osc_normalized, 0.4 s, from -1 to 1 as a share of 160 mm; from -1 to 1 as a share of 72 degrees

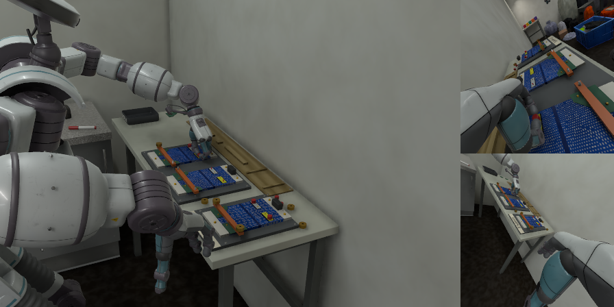R 296 -532 194, 0 0 -100, 83 56 1, 119, tips 21 -14 152, 30 130 154, 6 130 155. L 671 304 9, 1 1 -100, -19 98 1, 2, tips 24 -41 132, 27 -71 134, 9 -56 79. Base. Camera 41 -1286 824, 39 82 -42, 91 -42 2

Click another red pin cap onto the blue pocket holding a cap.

[0.000, 0.000, 0.000, 0.000, 0.000, 0.000, -1.00, 0.000, 0.000, 0.000, 0.000, 0.000, 0.000, 0.000, 0.000, 0.000, 0.001, -0.001, 0.046, 0.000, 0.000, 0.000, 0.99, -0.009, 0.054, 0.032, -0.013, -0.052, 0.035, 0.000, 0.000, 0.000, 0.000, 0.000, 0.000]
